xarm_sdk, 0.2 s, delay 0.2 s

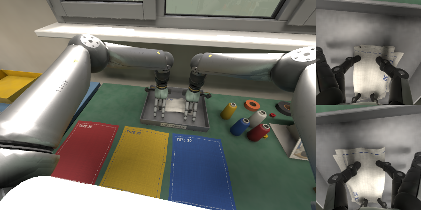R 626 -101 823, -1 -1 -100, -100 0 1, 36, tips 0 -28 145, 23 103 129, 0 26 146, -23 102 130. L 623 73 822, 0 0 -100, 100 1 0, 36, tips 0 27 145, 23 -102 130, 0 -26 146, -23 -102 130. Base. Camera 132 13 1373, 65 11 -75, 16 -99 0
right.set_servo_cartesian([626.1, -101.0, 822.5, 179.6, -0.3, -90.2])
right.set_gripper_position(241)
right.move_thumb(0.0, -27.7, 144.7)
right.move_index(23.0, 102.5, 129.2)
right.move_middle(0.0, 25.8, 146.2)
right.move_ring(-23.0, 102.3, 129.5)
left.set_servo_cartesian([623.0, 72.6, 822.4, -179.8, -0.1, 90.3])
left.set_gripper_position(241)
left.move_thumb(0.0, 27.5, 144.7)
left.move_index(23.0, -102.2, 129.5)
left.move_middle(0.0, -26.0, 146.2)
left.move_ring(-23.0, -102.3, 129.5)
base.move(0.0, 0.0, 0.0)

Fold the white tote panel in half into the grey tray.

right.set_servo_cartesian([626.3, -101.2, 818.4, 179.6, -0.3, -90.1])
right.set_gripper_position(202)
right.move_thumb(0.0, -23.6, 144.7)
right.move_index(23.0, 102.9, 129.5)
right.move_middle(0.0, 21.8, 146.1)
right.move_ring(-23.0, 102.6, 129.3)
left.set_servo_cartesian([622.8, 73.1, 818.7, -179.7, -0.2, 90.3])
left.set_gripper_position(189)
left.move_thumb(0.0, 22.5, 145.1)
left.move_index(23.0, -102.3, 129.4)
left.move_middle(0.0, -20.9, 146.6)
base.move(0.1, 0.1, 0.0)
